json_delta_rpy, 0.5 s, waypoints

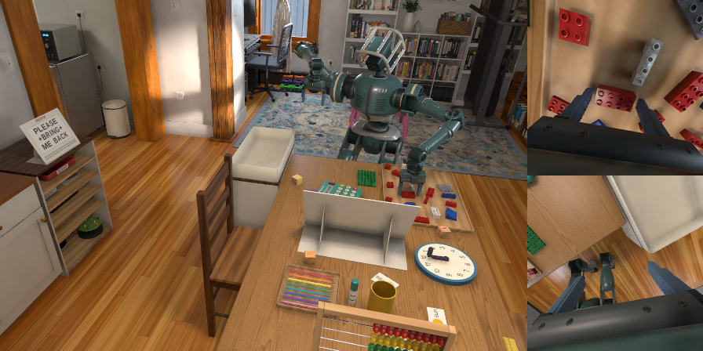R 321 -266 1054, 0 0 -100, 0 -100 0, 110. L 517 370 767, -1 0 -100, -43 90 0, 78. Base. Camera 2262 609 1768, -74 -46 -49, -53 85 1

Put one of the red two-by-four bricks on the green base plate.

{"right": {"position": {"x": 0.0, "y": 0.1, "z": 0.3}}, "left": {"position": {"x": 0.2, "y": 0.0, "z": -3.1}, "rotation": {"roll": 0.0, "pitch": -0.1, "yaw": 0.0}, "grip": 0.47}, "base": {"forward": 0.0, "left": -0.1, "turn_left": 0.0}}
